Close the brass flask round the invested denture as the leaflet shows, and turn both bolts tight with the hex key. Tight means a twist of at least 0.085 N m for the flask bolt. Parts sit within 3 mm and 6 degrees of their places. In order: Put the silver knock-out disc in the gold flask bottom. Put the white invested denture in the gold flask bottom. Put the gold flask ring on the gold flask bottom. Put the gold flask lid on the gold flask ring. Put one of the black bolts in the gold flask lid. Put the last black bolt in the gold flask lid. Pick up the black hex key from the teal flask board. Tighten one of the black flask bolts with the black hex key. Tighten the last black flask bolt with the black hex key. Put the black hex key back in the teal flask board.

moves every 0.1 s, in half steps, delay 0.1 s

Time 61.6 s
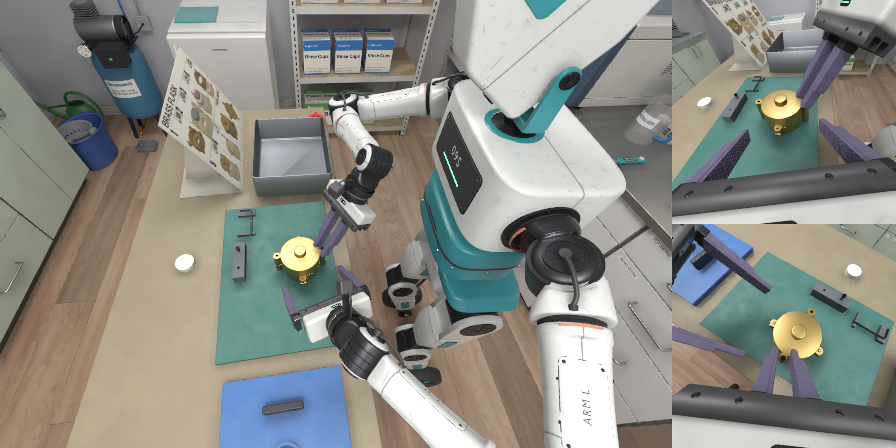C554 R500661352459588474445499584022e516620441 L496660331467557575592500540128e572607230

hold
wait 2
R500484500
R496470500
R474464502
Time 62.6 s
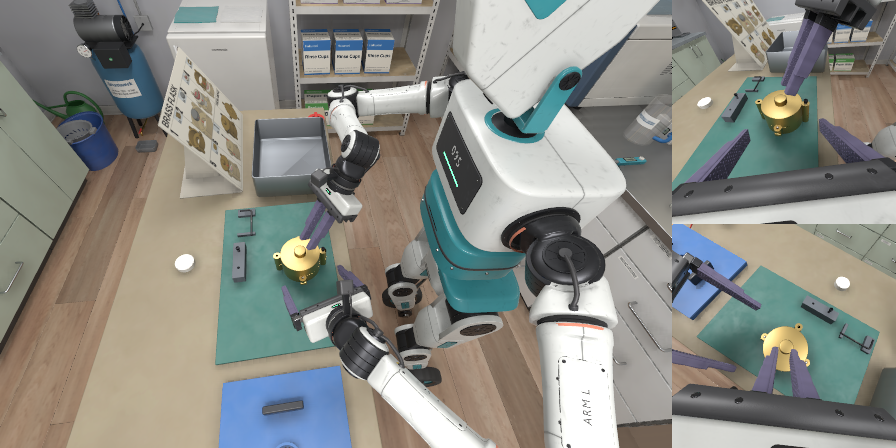C554 R487654353460588475446499584038e515615442 L496660331467557575592500540128e572607230

R407508508
R407508508500502502500
R407508508
R407508508500502502500
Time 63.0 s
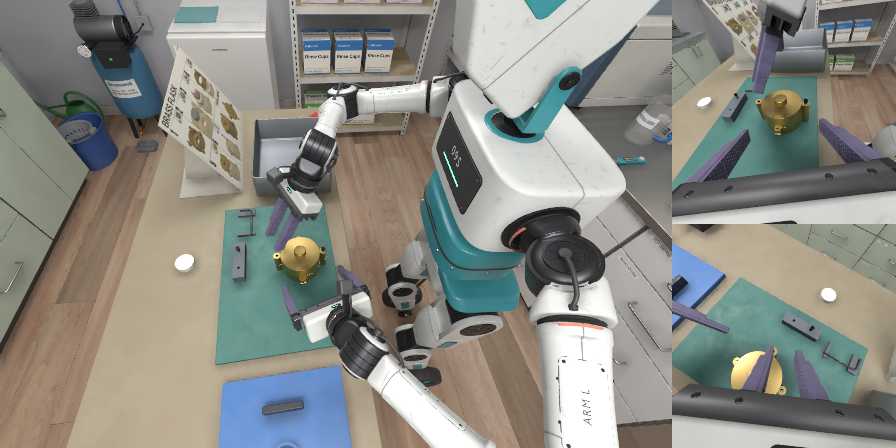C554 R466656354460588475447500585038e514614441 L496660331467557575592500540128e572607230

R409510506
R417518507498502502500
R433524506
R462528504
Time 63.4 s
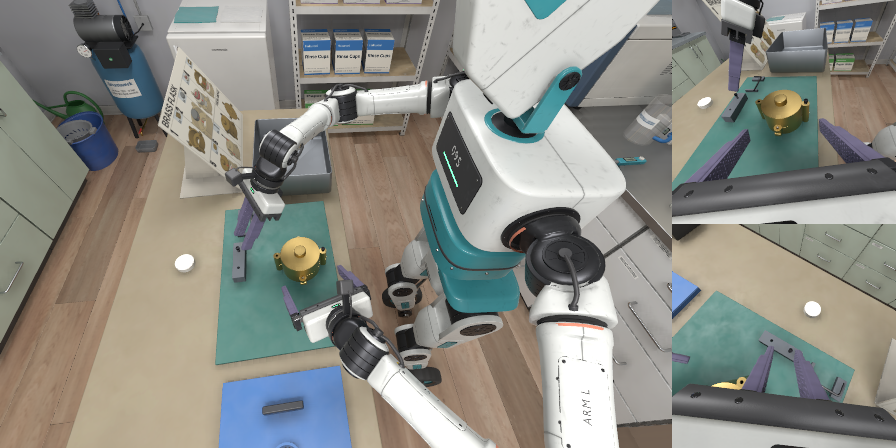C554 R446660356459588475448501586038e513613436 L496660331467557575592500540128e572607230

R488526499
R500516500
hold
hold
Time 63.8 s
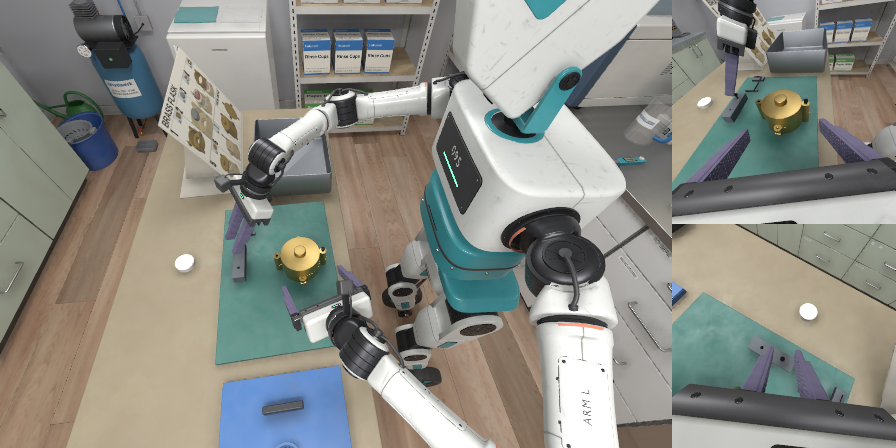C554 R445663356459588475448500586038e513615436 L496660331467557575592500540128e572607230

hold
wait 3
R500502500500500500495
hold
R500504498
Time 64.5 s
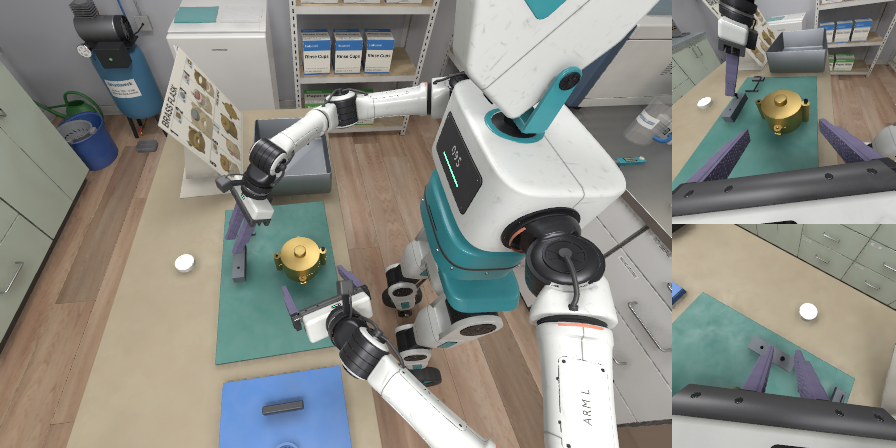C554 R445663356459587475448500586033e513615436 L496660331467557575592500540128e572607230

R500508498500500500495
R500512498
R500514500500502500494
R500516500
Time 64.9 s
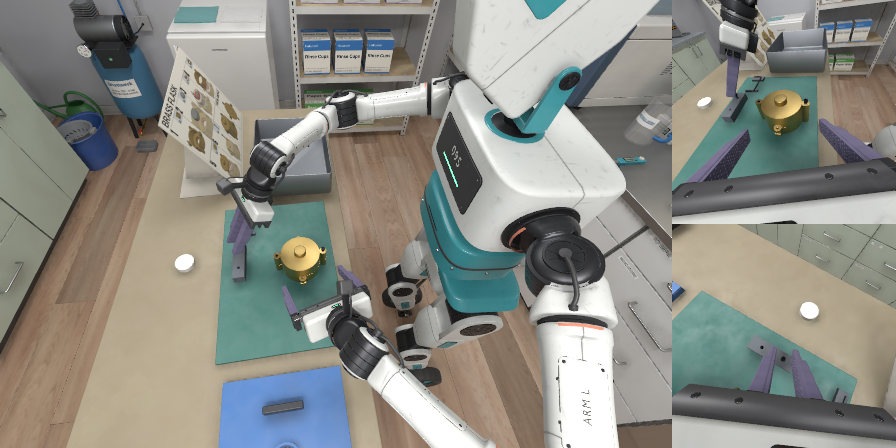C554 R445666356459588475449500586022e513616435 L496660331467557575592500540128e572607230

R500514500
R500508500
hold
hold
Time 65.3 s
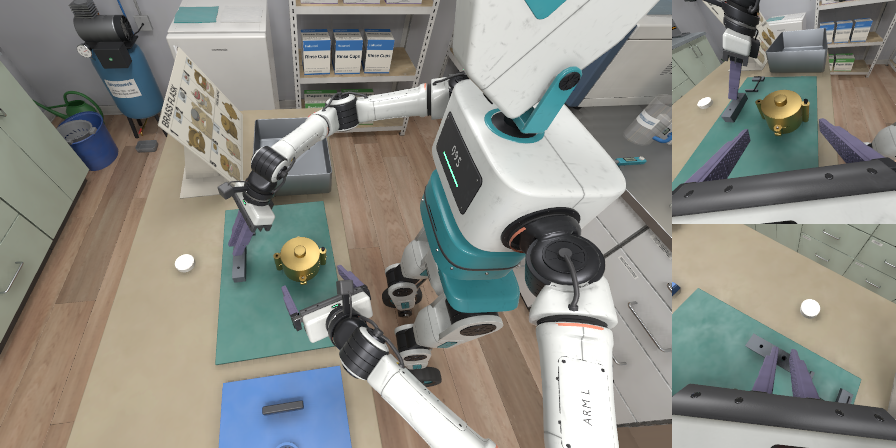C554 R445668356458587475449500586022e514617435 L496660331467557575592500540128e572607230

R500500500500500500495
hold
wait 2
R500498500500498500495
hold
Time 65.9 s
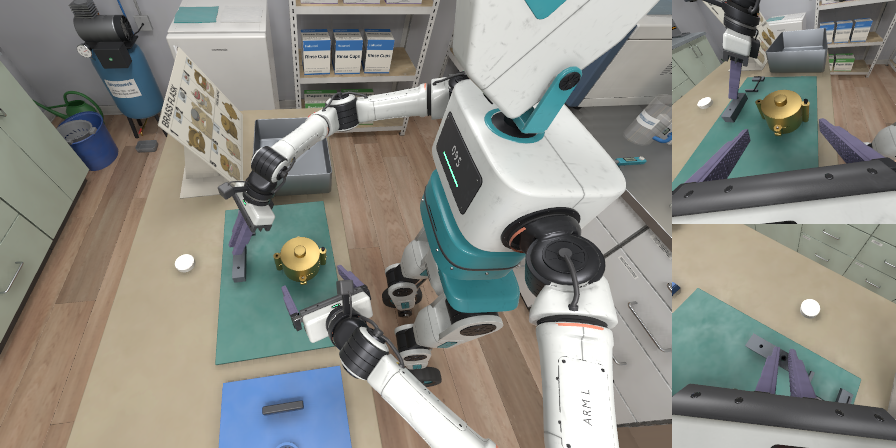C554 R445668356459588475448500586012e514617435 L496660331467557575592500540128e572607230

R500500500500500500497
hold
R500500500500500500497
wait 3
R500490500
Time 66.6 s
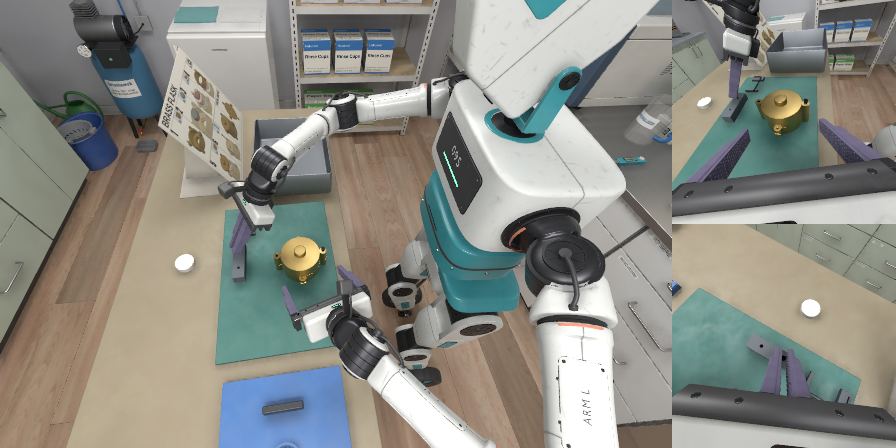C554 R445668356459587475448500586009e514617435 L496660331467557575592500540128e572607230

R500478500
R500462500
R502450500
R512432497
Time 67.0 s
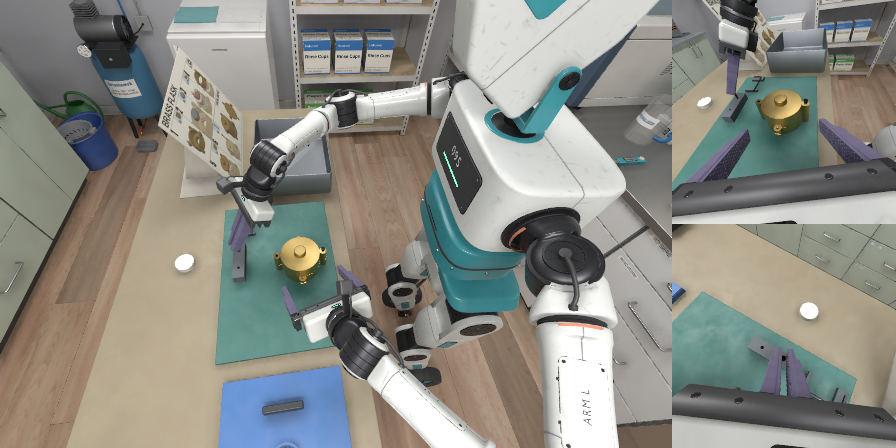C554 R445661356458587475448500586009e513613435 L496660331467557575592500540128e572607230

R529422490
R559448480
R586482473
R596498470
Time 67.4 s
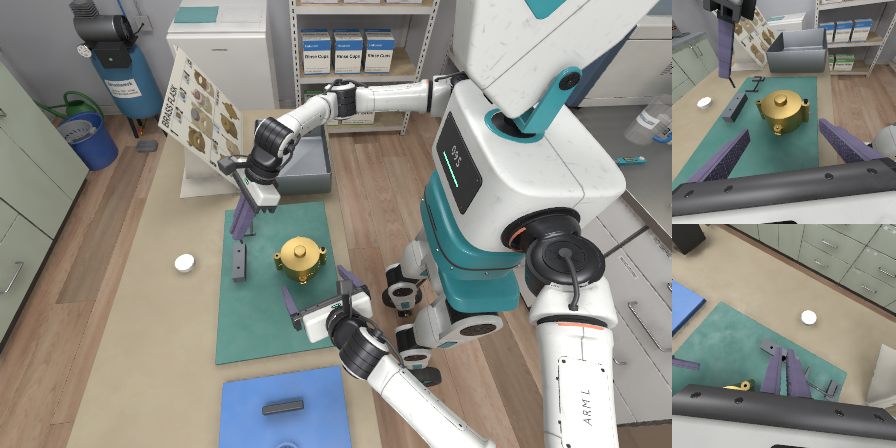C554 R455649353458587475448500586009e512609437 L496660331467557575592500540128e572607230

R594504470
R564512478
R529518490
R508514497
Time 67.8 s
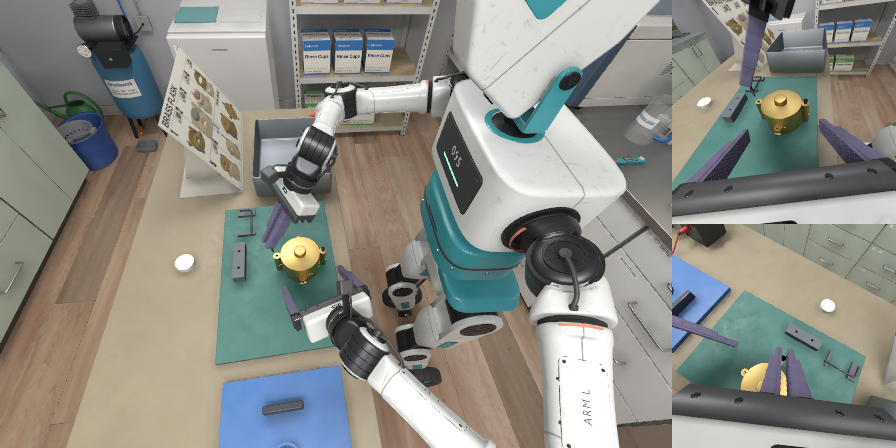C554 R471650348458587475449500586009e512611436 L496660331467557575592500540128e572607230

R502506498
hold
hold
hold
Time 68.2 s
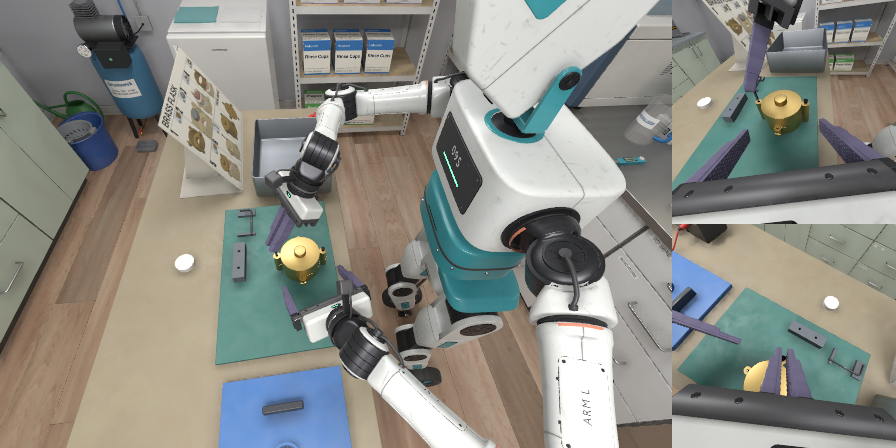C554 R472651347459587475448500586009e512612436 L496660331467557575592500540128e572607230

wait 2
R500502502
R500504502502500498500
R500506500
R500504500
R500506500
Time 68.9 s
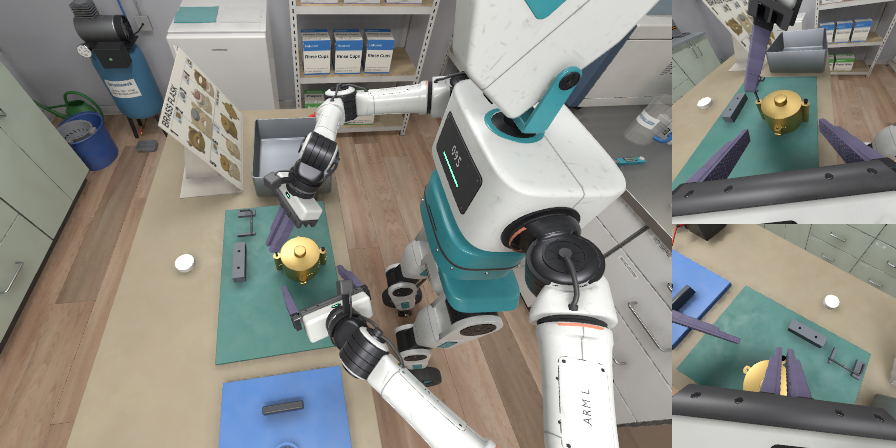C554 R472652347459588476448500586009e512612435 L496660331467557575592500540128e572607230

hold
R500502500
hold
hold
R498506500
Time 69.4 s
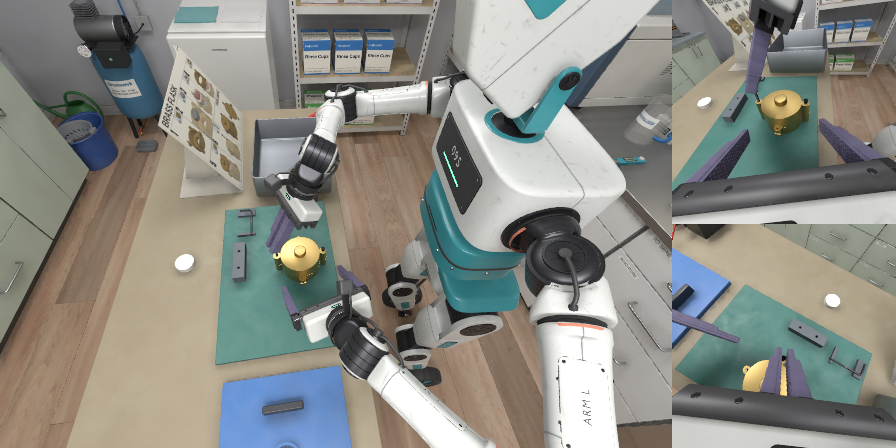C554 R472653347459588476448500586009e513612435 L496660331467557575592500540128e572607230

R498512500
R500516500
R502520500
R502522500
